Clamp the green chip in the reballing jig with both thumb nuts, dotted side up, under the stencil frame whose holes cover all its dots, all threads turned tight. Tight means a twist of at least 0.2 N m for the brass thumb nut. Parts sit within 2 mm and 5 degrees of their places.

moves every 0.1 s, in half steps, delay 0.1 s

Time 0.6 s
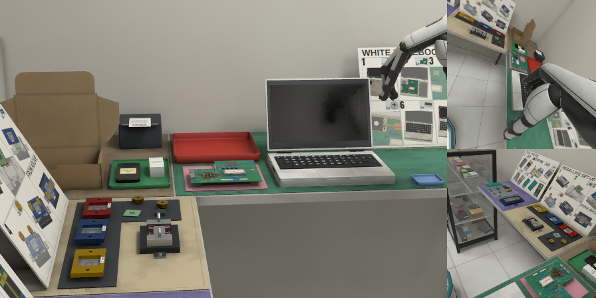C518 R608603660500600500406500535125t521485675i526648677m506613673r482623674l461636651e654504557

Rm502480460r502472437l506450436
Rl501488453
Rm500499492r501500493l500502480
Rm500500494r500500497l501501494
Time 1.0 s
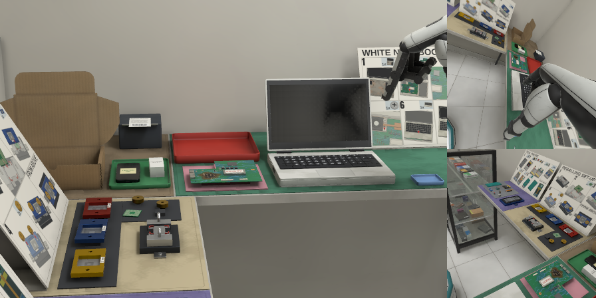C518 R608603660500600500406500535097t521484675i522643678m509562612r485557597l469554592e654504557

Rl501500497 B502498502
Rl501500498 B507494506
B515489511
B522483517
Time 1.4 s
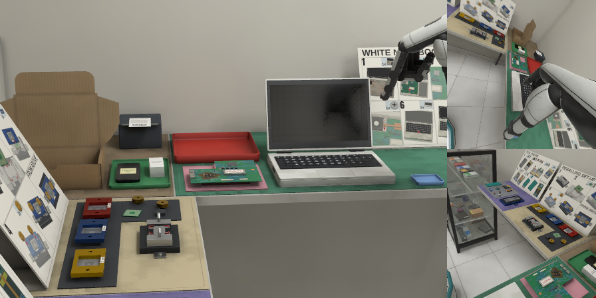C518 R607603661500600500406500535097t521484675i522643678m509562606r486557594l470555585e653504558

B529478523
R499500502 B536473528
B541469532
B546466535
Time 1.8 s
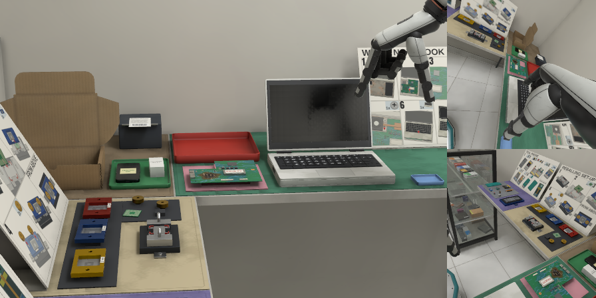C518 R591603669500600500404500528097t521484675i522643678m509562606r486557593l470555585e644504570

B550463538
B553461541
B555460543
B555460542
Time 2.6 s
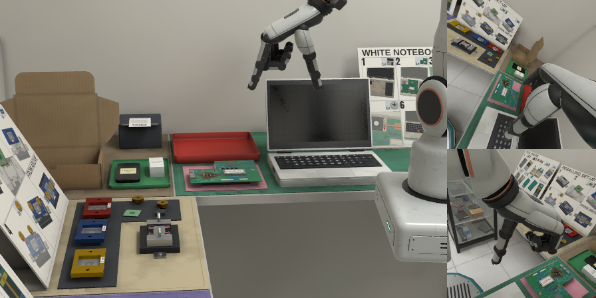C518 R529604692500600500400500504097t521484675i522643678m509562606r486557593l470555585e605504608

B543467534
B538471530
B532476525
B525481520
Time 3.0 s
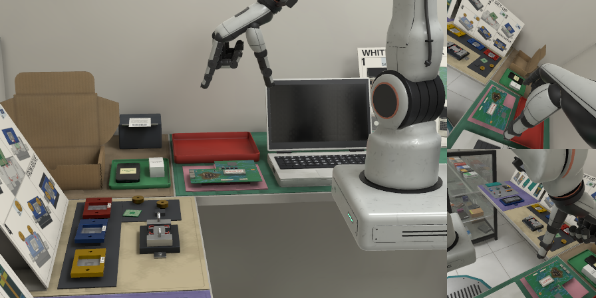C518 R502604696501600500400501494097t521484675i522643678m509562606r486557593l470555585e586504621

B518487514
B511492508
hold
hold
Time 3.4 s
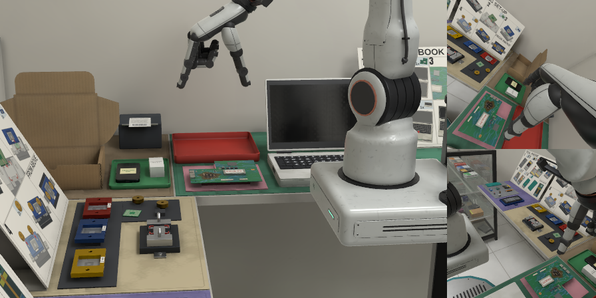C518 R489604697501600500401501489097t521484675i522643678m509562606r486557593l470555585e577504626

hold
hold
hold
R487498478500514497500t500504501i500498500
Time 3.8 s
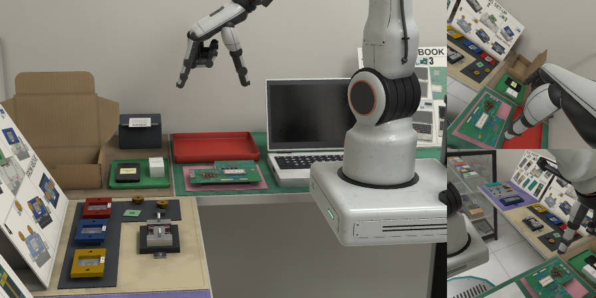C518 R489603697500600500401500489097t521484675i522643678m509562606r486557593l470555585e577504626

R475496456499530494500t500509501i500492500
R471494446499536494500t500514501i500492499
R471492446499534494500t500513500i500493498
R470494447499534494500t500512500i500492499
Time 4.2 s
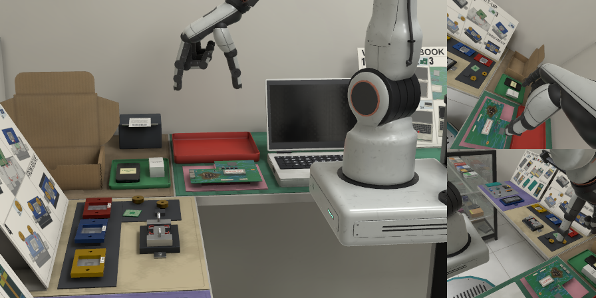C518 R485603690504600499400504507082t522494677i522634679m509562606r486557593l470555585e581504620

R470494447499534494500t500512500i500488500
R471494448499534494500t500513500i500486500
R472494451499534494500t500512500i500493500
R470494450498534496500t500504500i500495500
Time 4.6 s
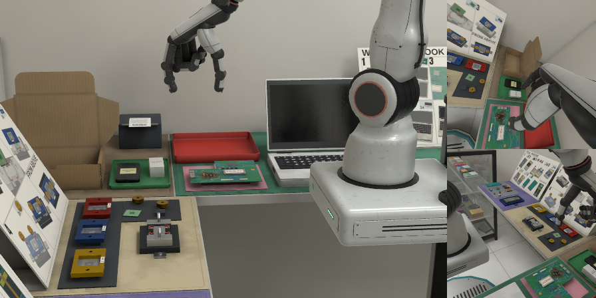C518 R479602678509600496406509532059t522511677i522620678m509562606r486557593l470555585e587505617

R468494449496534495500t500503500
R468494446495536494500t500502500i500495500m500500499
R466494445495540494500t500501500i500499500
R462492437495544494500t500501500
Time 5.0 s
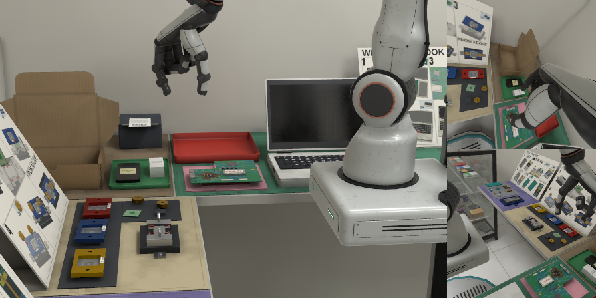C518 R473601667512599491418514556050t522517677i522614678m509562606r486557593l470555585e587504619

R458494429493550492500
R454494421490554493500
R452494417490558493500
R452492417489558494500
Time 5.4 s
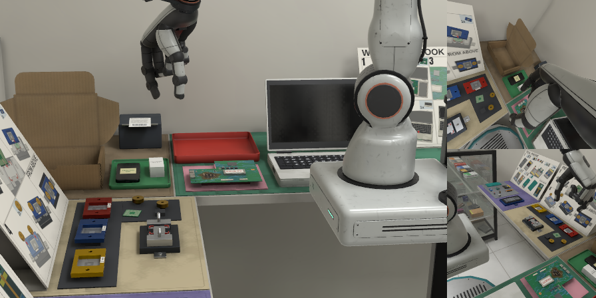C518 R464599651511598483445521581049t522518677i522614678m509562605r486557593l470555585e578504623

R454494415486558495500
R455494416486556495500
R455494416485556496500
R464496431487546498500
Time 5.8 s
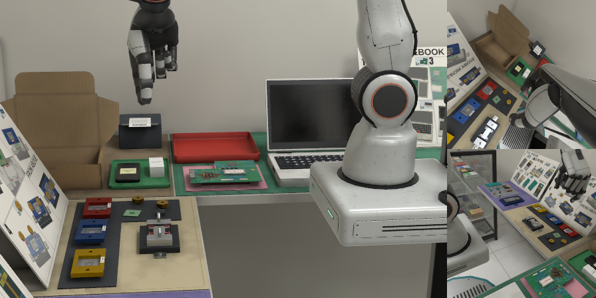C518 R453597632504596472486528595049t522518677i522614678m509562605r486557593l470555585e562506622

R477498450488534499500
R488498473493518500500
R496498492494506501500
hold
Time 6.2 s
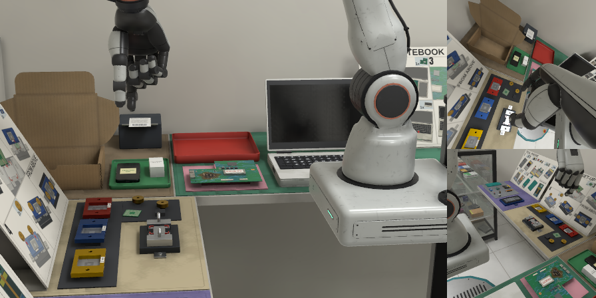C518 R447597621496594467511533594049t522518677i522614678m509562605r486557593l470555585e552508620

hold
hold
hold
hold
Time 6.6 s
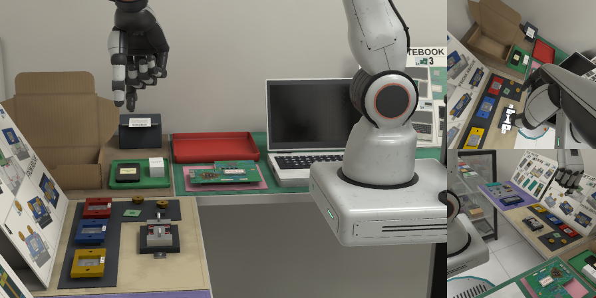C518 R447597620496594466512535593049t522518677i522614678m509562605r486557593l470555585e552508620

R504496501
hold
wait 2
R502500501
R502508501e497510500
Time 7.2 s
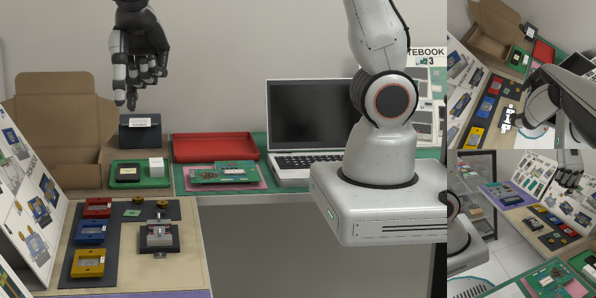C518 R447596620496594466512535593049t522518677i522614678m509562605r486557593l470555585e553508620

R502520501e498522499
R502532501e500534500
R502540501e500540500
R502550501e498542499
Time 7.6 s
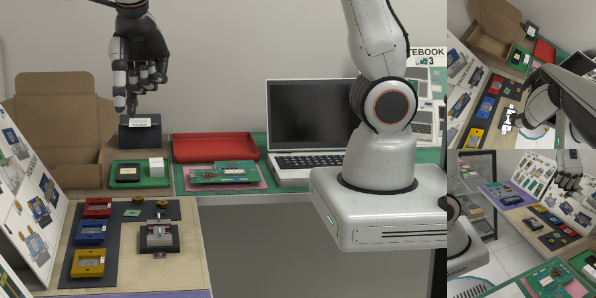C518 R447601621496594466512535593049t522518677i522614678m509562605r486557593l470555585e553512620

R502548501e498542499
R502546501e498542499
R502540501e500542500
R502538501e500542500
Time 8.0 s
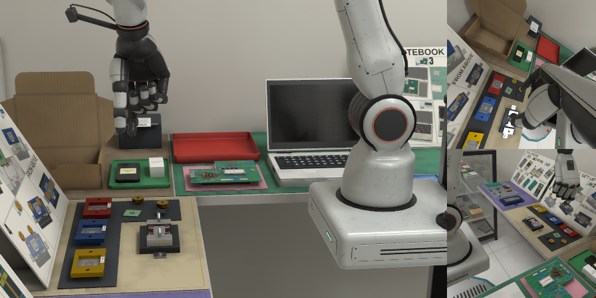C518 R447612621496594465512535593049t522518677i522614678m509562605r486557593l470555585e552521620

R503540500e500542500
R502536501e500540500
R502536501e500540500
R502538501e500542500
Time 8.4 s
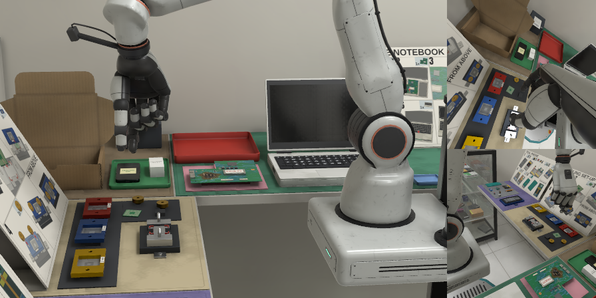C518 R447621621496594465512535593049t522518677i522614678m509562605r486557593l470555585e552530620

R503542500e500542500
R502540501e500542500
R502540501e498542499
R502540501e500542500
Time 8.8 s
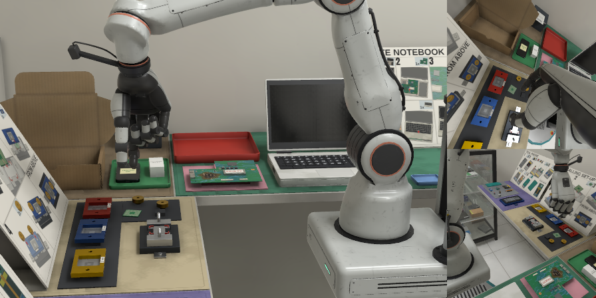C518 R447630621496594465512535593049t522518677i522614678m509562605r486557593l470555585e552540620

R503540500e500542500
R502534501e500542500
R502524501e500540500
R502512501e500524500
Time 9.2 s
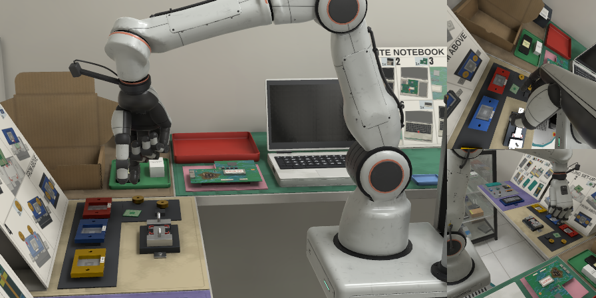C518 R447638621496594466512535593049t522518677i522614678m509562605r486557593l470555585e552549620

hold
hold
hold
hold
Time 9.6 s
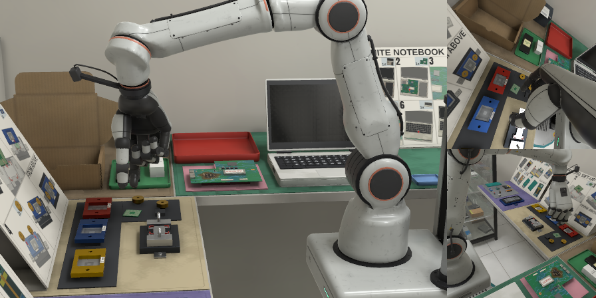C518 R447640621496594466512535593049t522518677i522614678m509562605r486557593l470555585e553552620

hold
R499514502
R495530504
R494540505501500498500
R494542508
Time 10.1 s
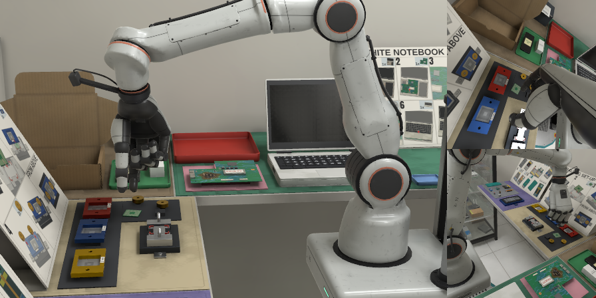C518 R446643621496594465512535593049t522518677i522614678m509562605r486557593l470555585e551552620

R496538505
R500532503
R502524501
R502516501
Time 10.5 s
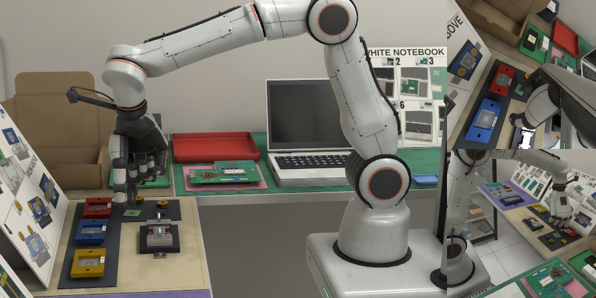C518 R445652622497594466512534593049t522518677i522614678m509562605r486557593l470555585e548553620

R503510500
R503506500
R500504500
R500502500
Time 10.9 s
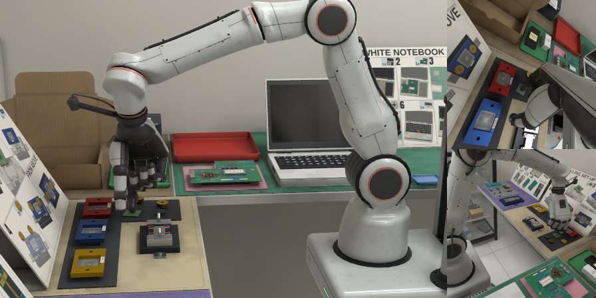C518 R445655622496594466512534593049t522518677i522614678m509562605r486557593l470555585e548553620

R494502491
R487502480
R484502475i500501501
R485500476500498500500i499501501
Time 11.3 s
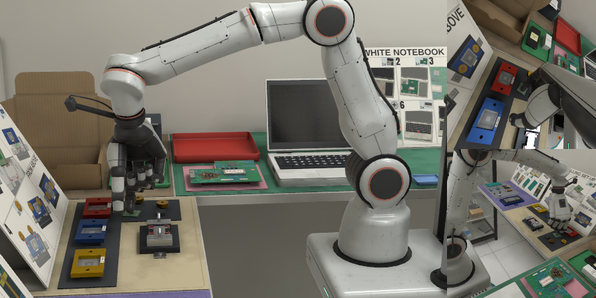C518 R444655620496594467512534593049t522518677i522614678m509562605r486557593l470555585e546554619

R493488490504498501500
R499478504510500500500t500502500i500497499
R505476524527500498500t500506494i500491488
R509482534542500494500t501511486i502488480
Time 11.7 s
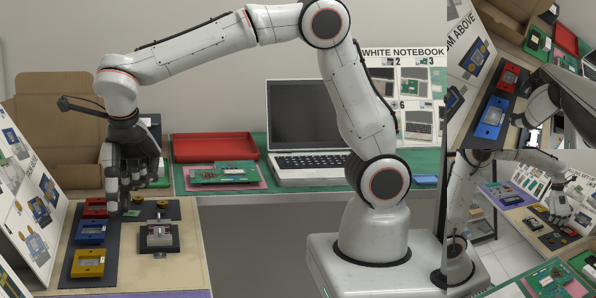C518 R442653618497596471512529595049t522518677i521614678m509562605r486557593l470555585e544555618

R508486533542500494500t501509483i503490482
R505490526534500495500t499502492i502492491
R504496515520500497500t501504491i501497497
Rt501505494i500497499
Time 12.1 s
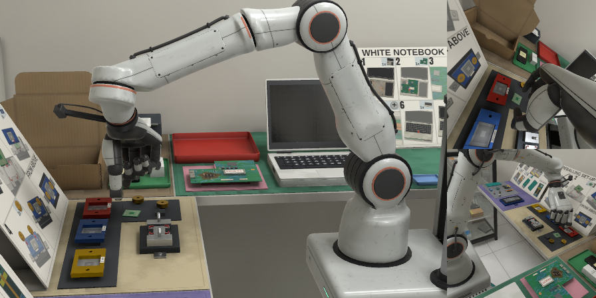C518 R443650626500600498512502599030t522530660i524599657m509562605r486557593l470555585e542556615

Rt500505497i500496498m500500499r500501499l500501499
R502498501t500499499i500498500m500500501r500500501l500501500
Rt501501500m500500501r500500501
Rt501502499i500501501
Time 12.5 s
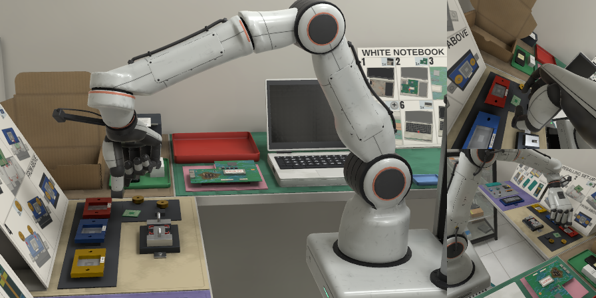C518 R443650627501600501512499599024t523533655i524595656m509562605r486557594l470556585e541557614

Ri500499500
R503490500492500501500t500501504i499501504l501499500
R506480495479500504500t499493514i498508514
R508468493468502506500t500486519i498514518
